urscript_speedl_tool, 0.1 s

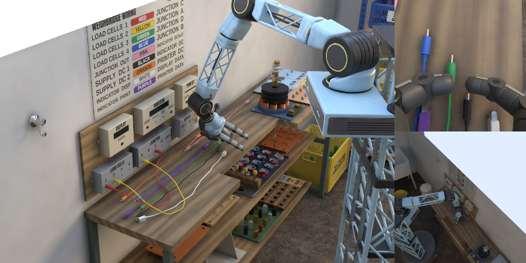R 114 1210 2308, 34 84 43, 86 -10 -49, 12, tips 0 -19 158, 30 125 157, 0 16 160, -30 124 157. Base. Camera 2041, 0 45 89, 100 -1 0

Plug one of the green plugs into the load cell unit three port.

speedl(in_tool([-0.012, -0.021, 0.021, 0.00, 0.00, 0.00]), a=5)
rq_move(234)
set_thumb([0.000, 0.000, 0.000])
set_index([0.000, 0.000, 0.000])
set_middle([0.000, 0.000, 0.000])
set_ring([0.000, 0.000, 0.000])
set_base([0.000, 0.000, 0.00])
